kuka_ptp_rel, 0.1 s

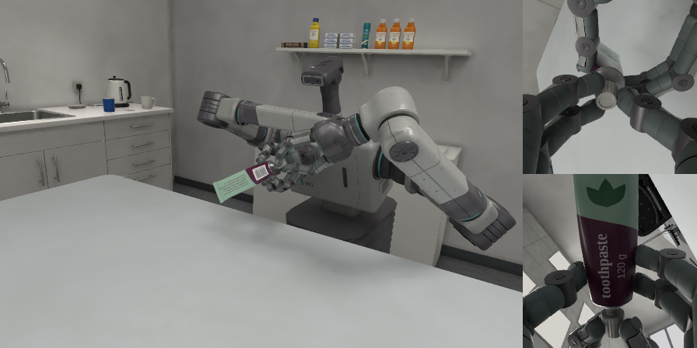R joints 135 5 -90 102 -155 97 125, 673 108 173, 100 -2 -1, 0 53 -85, 28, tips 0 -22 144, 12 24 146, -12 22 145. L joints 98 48 -42 85 -65 80 166, 666 151 196, 20 -84 -51, -50 36 -78, 7, tips 0 12 145, 12 -12 146, -12 -11 146. Torso joints 81. Camera 1306 567 395, -77 -57 -28, -61 79 4

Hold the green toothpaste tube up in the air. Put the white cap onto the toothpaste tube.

R: PTP_REL {A1 0.65, A2 0.78, A3 0.02, A4 -0.01, A5 2.23, A6 -1.82, A7 -0.46}
R: GRIP(13.5)
L: PTP_REL {A1 -0.37, A2 -0.69, A3 0.95, A4 -0.39, A5 -0.97, A6 0.98, A7 -11.18}
L: GRIP(0.0)
